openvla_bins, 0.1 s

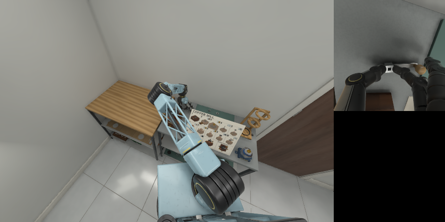R 188 -33 1268, 15 67 73, 94 12 -31, 15, tips 0 -20 175, 30 100 175, 0 18 177, -30 99 174. Base. Camera 986, 0 -64 -77

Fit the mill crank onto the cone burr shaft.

128 127 127 128 128 128 0 128 128 128 128 128 128 128 128 128 128 126 129 128 128 128
